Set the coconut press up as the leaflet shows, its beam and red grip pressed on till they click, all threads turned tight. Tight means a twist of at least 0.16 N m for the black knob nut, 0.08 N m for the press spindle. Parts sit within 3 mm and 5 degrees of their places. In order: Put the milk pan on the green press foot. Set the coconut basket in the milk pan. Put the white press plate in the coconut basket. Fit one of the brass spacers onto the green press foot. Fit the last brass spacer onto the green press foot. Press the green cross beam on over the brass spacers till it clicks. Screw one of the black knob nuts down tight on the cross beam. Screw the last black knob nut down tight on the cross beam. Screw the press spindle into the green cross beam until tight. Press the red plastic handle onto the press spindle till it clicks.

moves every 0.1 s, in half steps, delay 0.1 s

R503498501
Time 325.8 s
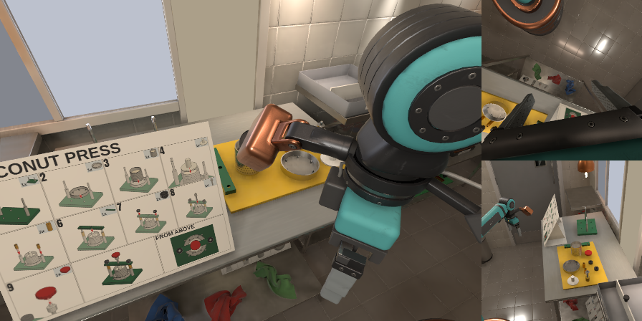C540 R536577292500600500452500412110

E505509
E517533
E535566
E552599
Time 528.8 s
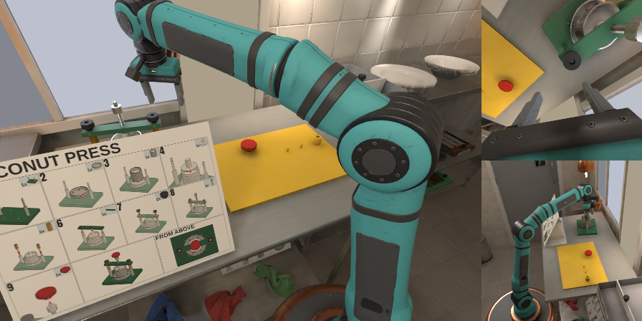C540 R453587417502597523400500508078

R614546529540454504500
R613542519538454506500
R610542507537456509500
R607542496536456512500
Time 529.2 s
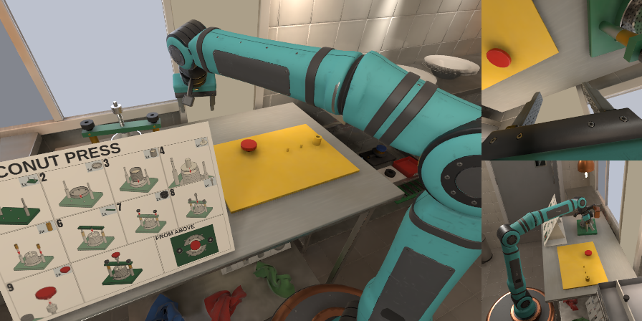C540 R473596424491589544402500479078

R606542486534458514500
R604540478533458514500
R600538472528462515500
R596538467526464516500
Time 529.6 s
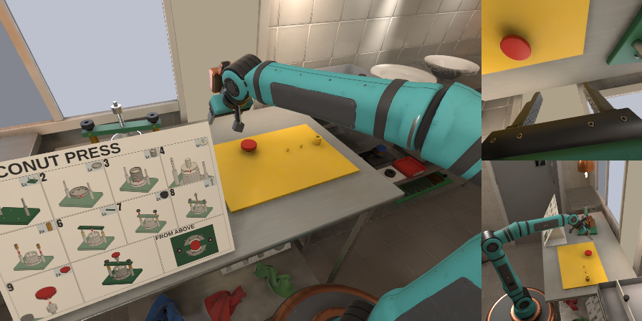C540 R492604422470577556411500454078

R590538468521468515500
R580536472520474514500
R571536476516478512500
R561540483512480510500
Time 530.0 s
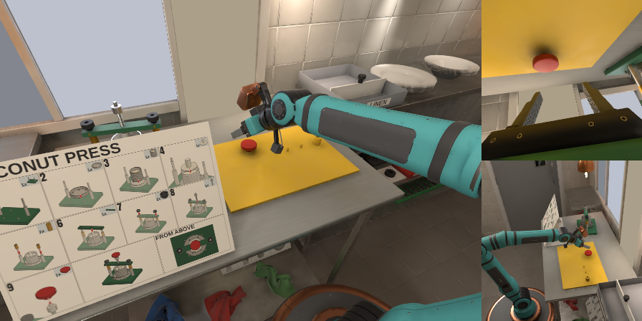C540 R508611417451565559423500436078

R550542491509484508500
R526538502506488505500
R504530510
hold
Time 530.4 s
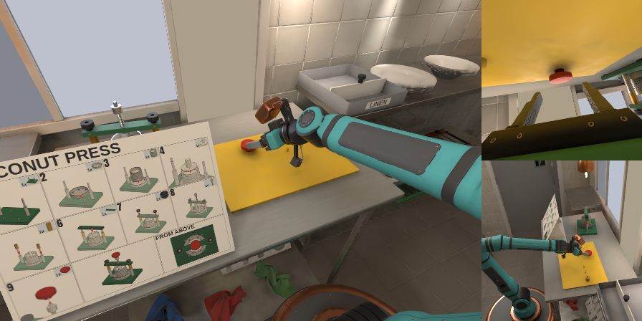C540 R518618415441558557430500428078

R497506503
hold
R500498497
hold
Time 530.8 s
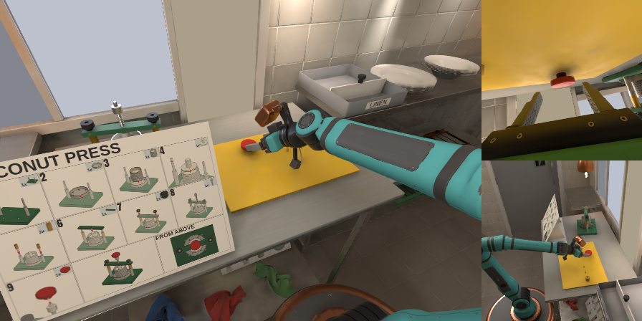C540 R517621416441558556431500428078

hold
hold
R499498499
R497498497
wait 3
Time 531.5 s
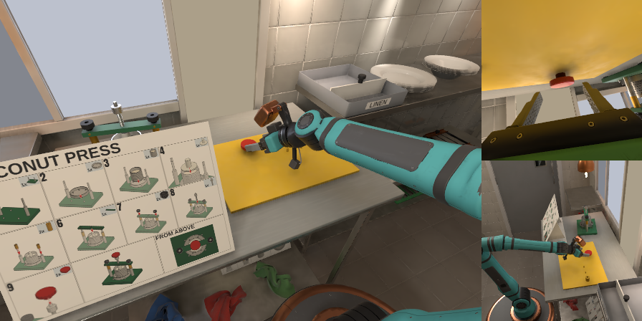C540 R516621416441558556431500428078

R493508507
R483518514503500500500
R475524521
R474524522
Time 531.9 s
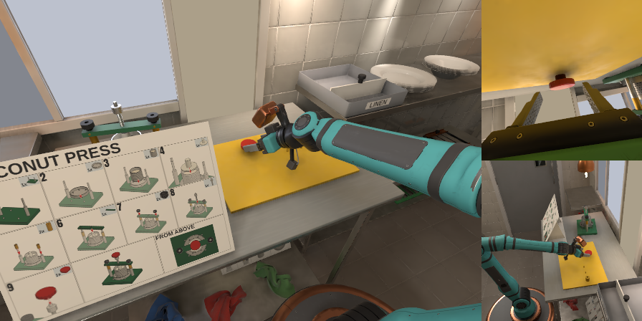C540 R514623418441557557431500428078

R478520521
R481516518
R486512514
R488508508
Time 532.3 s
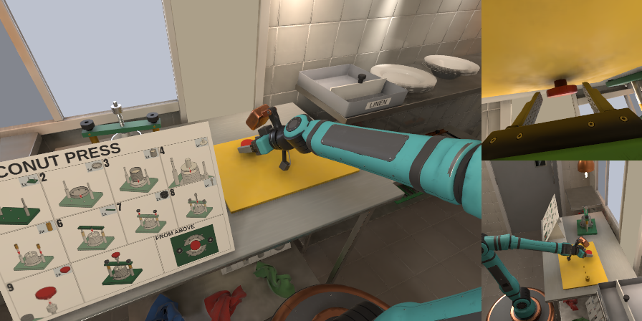C540 R510627422441557557431501428078

hold
hold
R501498499
R501498499500500500468
hold
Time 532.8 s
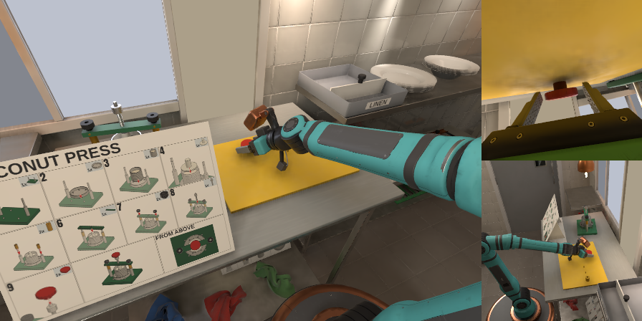C540 R509628423441557557431501428078

hold
hold
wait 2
R497476497
R487456495
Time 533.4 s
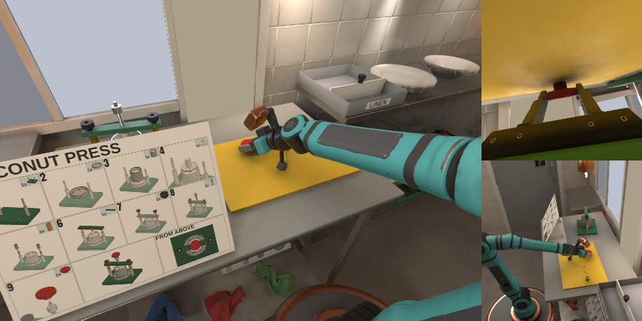C540 R509628423441557557431501428054

R463438491500498500500
R438432484500496500500
R414428479500492500500
R402424474500492500500
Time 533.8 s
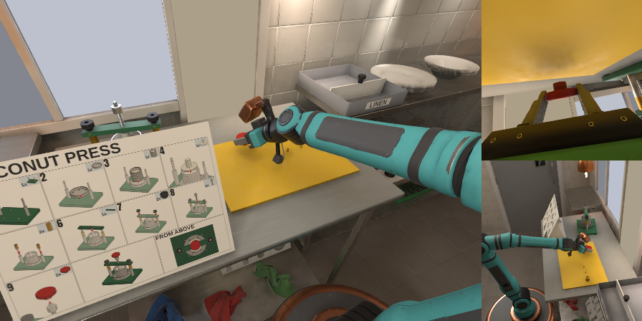C540 R503619422440557556432501427054

R396424473501490501500
R394426471500490503500
R393428471500490503500
R392428471498490501500
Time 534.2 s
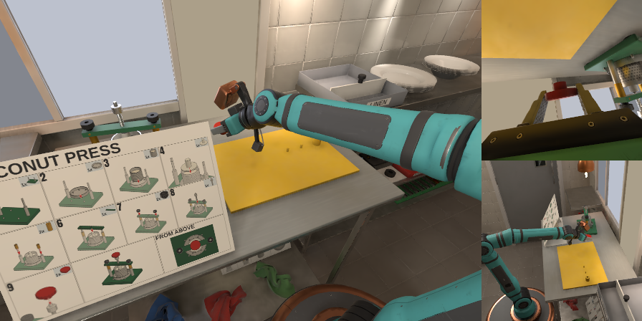C540 R485606418438557553436501424054

R392428472500488500500
R392428471500488500500
R392428472501488502500
R393428472500488503500
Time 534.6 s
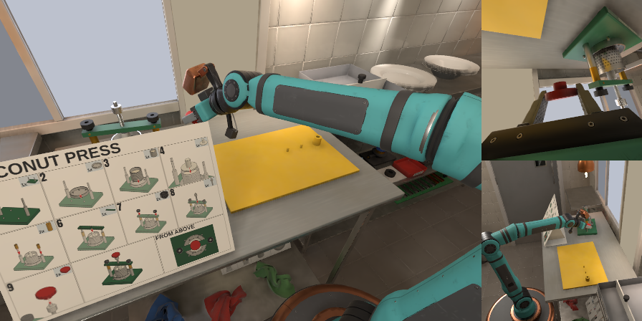C540 R465594413435558549441501419054

R394430472500488503500
R393432471499490503500
R392432471501490502500
R392432472501490502500
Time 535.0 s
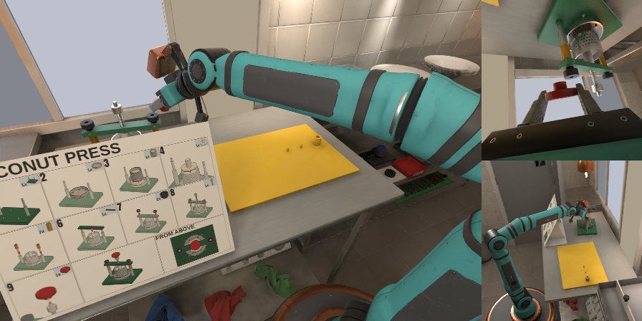C540 R445581408431558544446500416054

R400438475500492500500
R409448477498494501500
R423464480499496503500
R439484482501496502500
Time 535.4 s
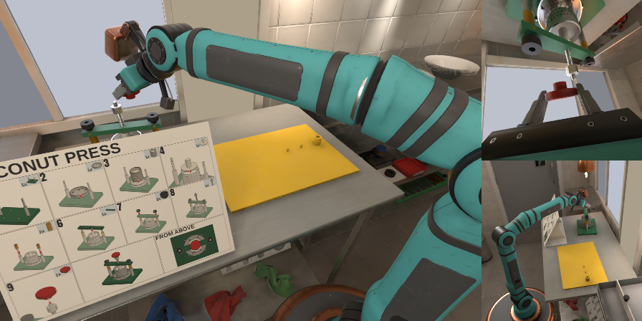C540 R426570404429558541450500413054

R465502490
R485514494
R501514497
R504510500
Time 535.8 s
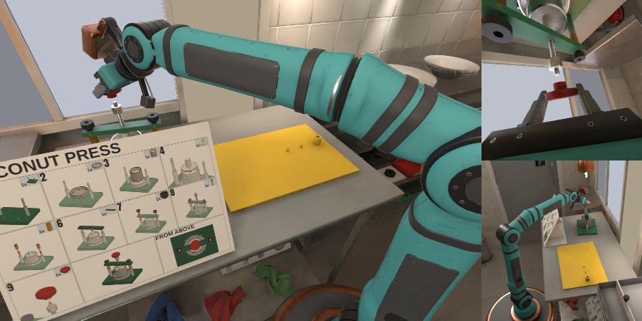C540 R418570401428557540452500412054

hold
hold
hold
hold
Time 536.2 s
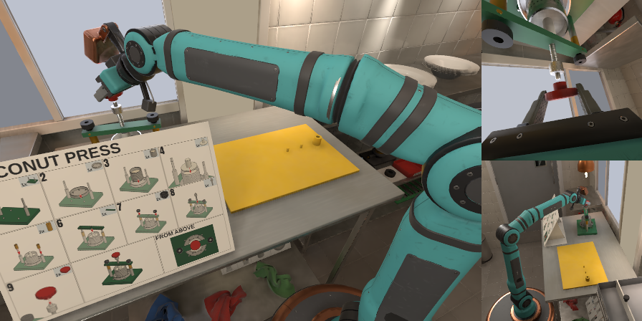C540 R418572402428557540452500412054

hold
hold
R505496497
R506496499
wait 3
R502498499
R502500499
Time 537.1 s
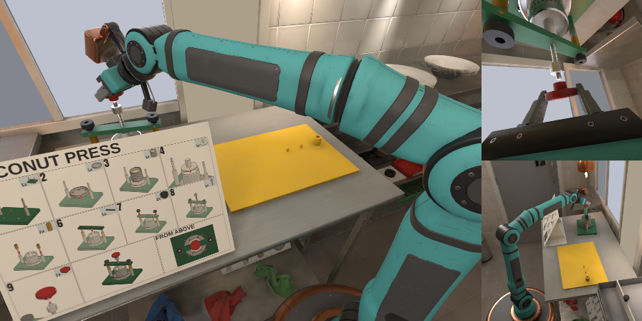C540 R418572402428557540452500412054

R502506499
R502510499
R504512498
R504510498
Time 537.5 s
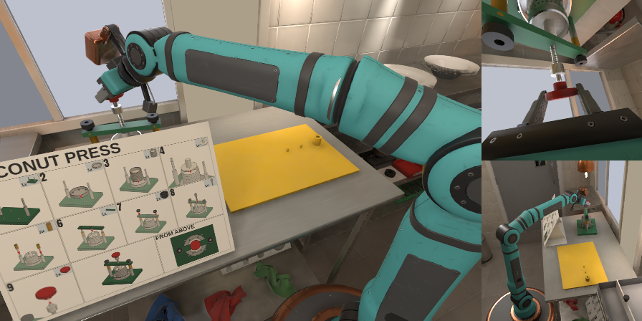C540 R418573402428557540452500412054

hold
hold
hold
R502502499
R502508499
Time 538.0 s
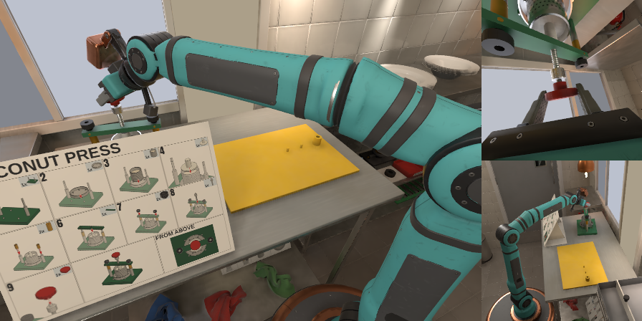C540 R418575402428557540452500412054

R500516500
R496522502
R495528503
R491534505
